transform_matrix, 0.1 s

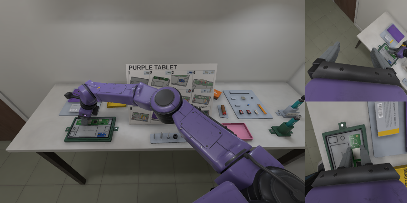R 648 85 35, 17 37 -91, 91 -42 -1, 27. L 461 410 352, 62 16 -77, 24 -97 0, 94. Base. Head -26 46. Camera 123 -35 601, 63 -30 -72, -43 -90 0
right matrix: 0.389 0.906 0.166 0.648 0.828 -0.423 0.369 0.085 0.405 -0.006 -0.914 0.035; gripper: 0.027
left matrix: 0.746 0.244 0.620 0.461 0.185 -0.970 0.158 0.410 0.640 -0.003 -0.769 0.352; gripper: 0.094
base: 0.000 0.000 0.000
head: -0.449 0.799

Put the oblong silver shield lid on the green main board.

right matrix: 0.388 0.906 0.168 0.648 0.828 -0.423 0.368 0.086 0.405 -0.003 -0.914 0.041
left matrix: 0.746 0.244 0.620 0.460 0.186 -0.970 0.158 0.410 0.640 -0.003 -0.768 0.352
